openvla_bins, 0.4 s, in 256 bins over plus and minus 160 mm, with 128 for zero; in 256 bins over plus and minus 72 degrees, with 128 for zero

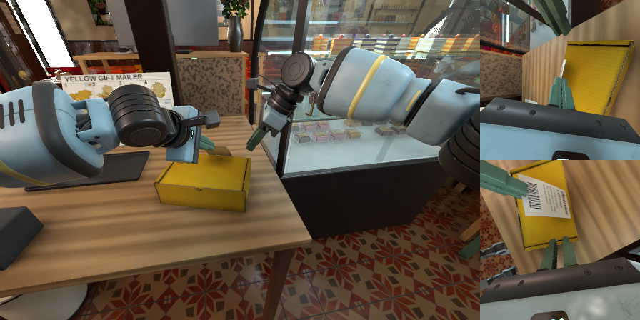R 31 -43 511, -49 68 54, 13 -56 82, 12. L -80 -37 475, 35 13 93, -8 99 -11, 0. Base. Camera 403, 0 -83 -56

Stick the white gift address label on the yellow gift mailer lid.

87 135 139 128 128 128 28 126 162 134 128 128 128 0 128 128 128
